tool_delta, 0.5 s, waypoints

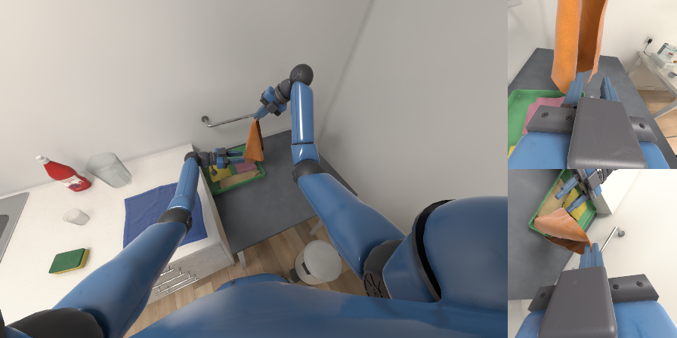R 16 423 610, -62 77 16, -76 -64 12, 2. L -62 619 557, 95 19 25, 26 0 -97, 36. Base. Head -10 52. Camera 1630, 0 79 61, 100 0 0

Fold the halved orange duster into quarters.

R500500500500500500499 L500499528497495501500 B500500500
